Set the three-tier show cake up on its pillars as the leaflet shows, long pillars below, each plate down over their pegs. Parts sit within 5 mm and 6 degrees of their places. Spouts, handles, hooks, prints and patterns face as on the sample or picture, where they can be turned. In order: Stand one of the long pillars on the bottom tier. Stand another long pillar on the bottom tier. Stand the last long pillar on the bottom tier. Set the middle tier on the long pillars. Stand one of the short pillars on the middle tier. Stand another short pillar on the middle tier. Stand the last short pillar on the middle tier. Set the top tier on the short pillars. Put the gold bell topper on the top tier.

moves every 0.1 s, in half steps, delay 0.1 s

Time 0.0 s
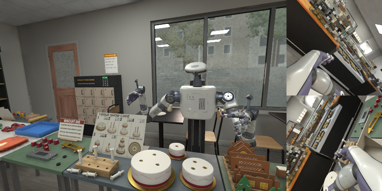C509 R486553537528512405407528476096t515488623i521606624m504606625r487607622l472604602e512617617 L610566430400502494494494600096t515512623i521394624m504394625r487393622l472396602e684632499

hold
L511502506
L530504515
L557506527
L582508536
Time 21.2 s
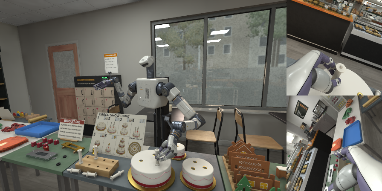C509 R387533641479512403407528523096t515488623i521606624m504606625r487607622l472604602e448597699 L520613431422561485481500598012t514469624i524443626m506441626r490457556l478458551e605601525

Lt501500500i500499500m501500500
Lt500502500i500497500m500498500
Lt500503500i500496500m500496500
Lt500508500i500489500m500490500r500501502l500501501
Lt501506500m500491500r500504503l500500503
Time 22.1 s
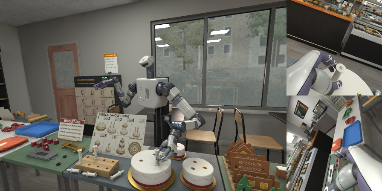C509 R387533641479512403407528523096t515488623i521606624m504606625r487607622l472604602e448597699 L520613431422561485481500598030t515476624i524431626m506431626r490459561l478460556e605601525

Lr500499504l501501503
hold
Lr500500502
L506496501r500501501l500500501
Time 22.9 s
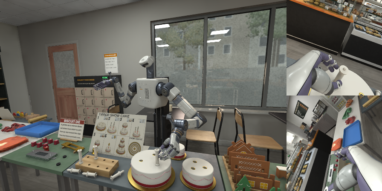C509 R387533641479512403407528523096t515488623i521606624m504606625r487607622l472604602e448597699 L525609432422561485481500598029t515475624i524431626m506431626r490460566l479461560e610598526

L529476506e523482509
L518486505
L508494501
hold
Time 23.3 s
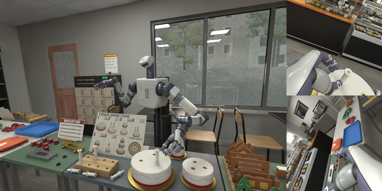C509 R387533641479512403407528523096t515488623i521606624m504606625r487607622l472604602e448597699 L529605433422561485481500598029t515475624i524431626m506431626r490460566l479461560e613595527

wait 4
L502502500
hold
hold
hold
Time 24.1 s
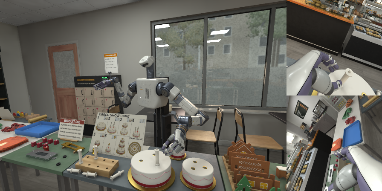C509 R387533641479512403407528523096t515488623i521606624m504606625r487607622l472604602e448597699 L530606433422561485481500598029t515475624i524431626m506431626r490460566l479461560e613595528

R500496500 L500496500
R500484500e500484500 L500484500e500484500
R500466500e500466500 L500466500e500466500
R500454500e498454502 L500452500e500456498
R500450500e493450503 L500448500e501456496
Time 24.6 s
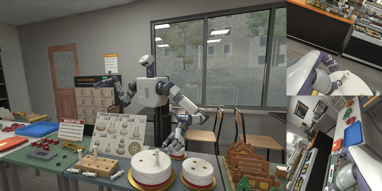C509 R387528641479512403407528523096t515488623i521606624m504606625r487607622l472604602e448591700 L530600433422561485481500598029t515475624i524431626m506431626r490460566l479461560e613590527

R500452500e496454501 L500452500e500458498
R500458500e500458498 L500458500e500458500
R500460500e502460498 L500460500e500458500
R500462500e502460498 L500462500e500458500
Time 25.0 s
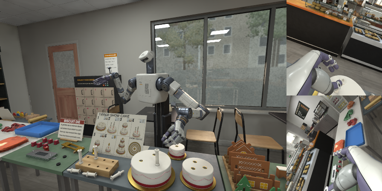C509 R387518641479512403407528523096t515488623i521606624m504606625r487607622l472604602e447581700 L530590432422561485481500598029t515475624i524431626m506431626r490460566l479461560e613580527

R500470500e509468495 L500470500e499462504
R500486500e511484496 Le497478504
hold
hold
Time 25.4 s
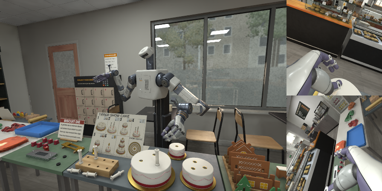C509 R387513641479512403407528523096t515488623i521606624m504606625r487607622l472604602e449577699 L530586433422561485481500598029t515475624i524431626m506431626r490460566l479461560e613575528

hold
hold
L493478503500502500500t500504500i500497500m500497500
L483456504500506500500
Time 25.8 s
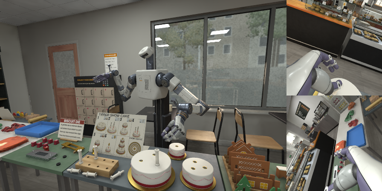C509 R387513641479512403407528523096t515488623i521606624m504606625r487607622l472604602e448577699 L530585433422561486481500598029t515475624i524431626m506431626r490460566l479461560e613575527

L473428506500512498500t500503500i500497500
L462412511500516498500e510452449
L443414516500520498500e503446440
L426432521500522498500e493448438
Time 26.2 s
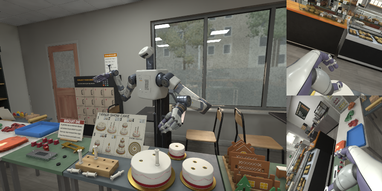C509 R387513641479512403407528523096t515488623i521606624m504606625r487607622l472604602e448577699 L523570435422562493491500600036t515479624i524428626m506428626r490460566l479461560e614566517

R500500500 L409464527500522498500e483456439
L398496531500520498500e478466444
L394518531498518500500
L396528531498518500500
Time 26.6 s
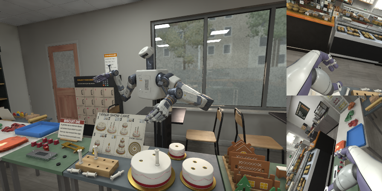C509 R387513641479512403407528523096t515488623i521606624m504606625r487607622l472604602e448577699 L503564441423563505506500600036t515479624i524428626m506428626r490460566l479461560e609558505

L396532531500518498500
L396534531500518498500
L394534533500518500500
L394534533500518500500
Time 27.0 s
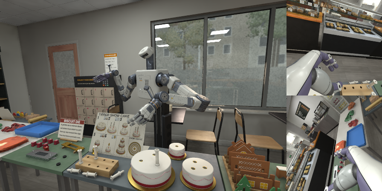C509 R387513641479512403407528523096t515488623i521606624m504606625r487607622l472604602e448577699 L481571449425564515519500598036t515479624i524428626m506428626r490460566l479461560e594564497

L396530533498518498500
L396532533498518498500
L396536533500518500500
L398544531500518500500
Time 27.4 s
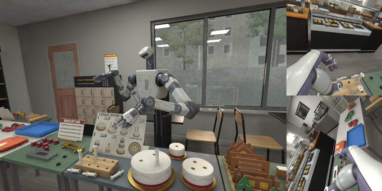C509 R387513641479512403407528523096t515488623i521606624m504606625r487607622l472604602e448577699 L459578456428565524532500595036t515479624i524428626m506428626r490460566l479461560e574573495

L407556529500518498500
L420572524498518498500
L437586519498516500500
L451598515500514500500
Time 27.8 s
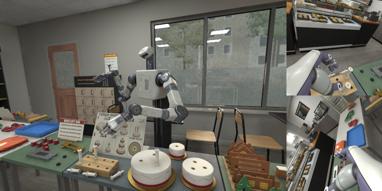C509 R387513641479512403407528523096t515488623i521606624m504606625r487607622l472604602e448577699 L440591463433566534545500589036t515479624i524428626m506428626r490460566l479461560e559578497

L462602511500514498500
L471594508500512498500
L477574505500510500500
L485550504498506500500
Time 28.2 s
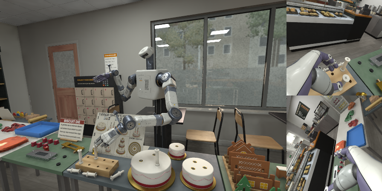C509 R387513641479512403407528523096t515488623i521606624m504606625r487607622l472604602e448577699 L432612465437567541554499584036t515479624i524428626m506428626r490460566l479461560e551581499

L494524501
L500508502
hold
hold
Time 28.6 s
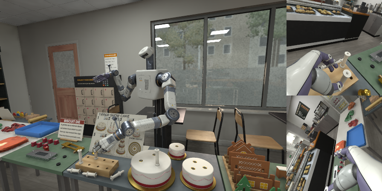C509 R387513641479512403407528523096t515488623i521606624m504606625r487607622l472604602e448577699 L431617466438567541555500583036t515479624i524428626m506428626r490460566l479461560e550582500

L489512506
L478524515
L473528520
L475526517
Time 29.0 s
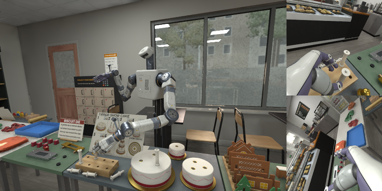C509 R387513641479512403407528523096t515488623i521606624m504606625r487607622l472604602e448577699 L428620468438567541555500583036t515479624i524428626m506428626r490460566l479461560e546583502

L480522513
L484516510
L491508505
hold
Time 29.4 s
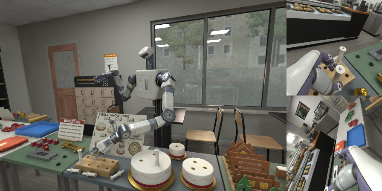C509 R387513641479512403407528523096t515488623i521606624m504606625r487607622l472604602e448577699 L424624471438567541555500583036t515479624i524428626m506428626r490460566l479461560e543584504

hold
Lt500495500i500506499m500506499
hold
Lt500495500i500505500m500505500
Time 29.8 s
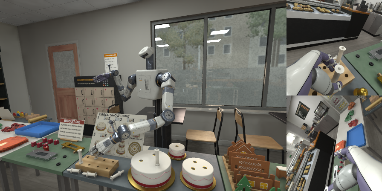C509 R387513641479512403407528523096t515488623i521606624m504606625r487607622l472604602e448577699 L424624471438567541555500583028t515475624i524432625m506433625r490460566l479461560e543584504

Lt500496500i500504500m500504500
Lt500496500i500504500m500504500
Lt500496500i500505500m500505500
Lt500496500i500504500m500505500
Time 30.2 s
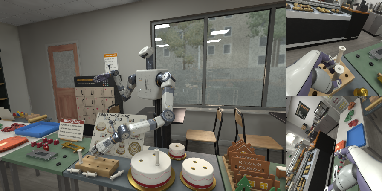C509 R387513641479512403407528523096t515488623i521606624m504606625r487607622l472604602e448577699 L424624471438567541555500583018t515470624i524437625m506438625r490460566l479461560e543584504

Lt500496500i500504500m500505500
Lt500496500i500504500m500505500
Lt500501500i500505500m500499500
Lt500496499i499501500m500502499
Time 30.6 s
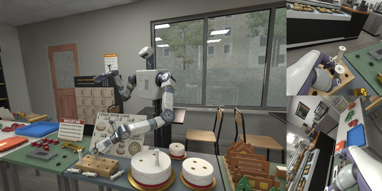C509 R387513641479512403407528523096t515488623i521606624m504606625r487607622l472604602e448577699 L424624471438567541555500583014t515470625i524441626m506441626r490460566l479461560e543584504

Lt500490497i499502499m500504498r500500498l500499498
Lt501484495i499504498m500507497r500500497l501500497
Lt501485495i499506497r500500497l501499497
Li499507498m499508497r500500497l501499497
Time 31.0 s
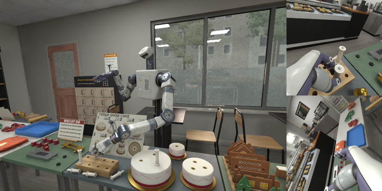C509 R387513641479512403407528523096t515488623i521606624m504606625r487607622l472604602e448577699 L424624471438567541555500583011t515467624i524441625m507441625r490460563l479460557e543584504

Lr500500497
Lr500500497l500500498
Li498507497r500500497l500500498
hold
L500498502r500499497l500499498
L500480500
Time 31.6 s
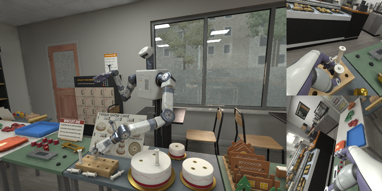C509 R387513641479512403407528523096t515488623i521606624m504606625r487607622l472604602e448577699 L424624471438567541555500583011t515467624i523441625m506442625r490460559l479460553e543584504

L502460500
L510442498500498500500t502486496r499499499l500499499e521488483
L525432498502494500500
L556434492502486500500
